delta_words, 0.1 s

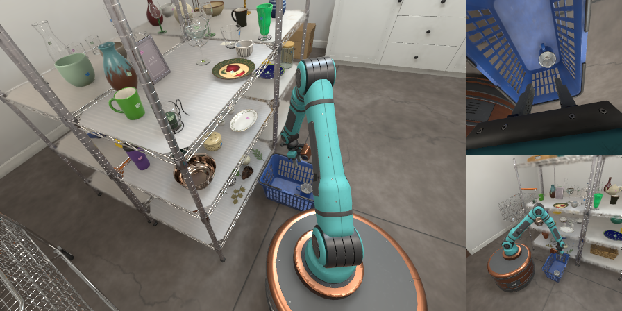R 293 1122 944, 27 95 -18, 52 1 85, 42. Camera 1450, -8 73 68, 99 11 0

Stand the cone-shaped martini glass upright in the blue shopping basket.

R left 16 up 72 away 4 tipaway 1 cw 6 tipleft 4
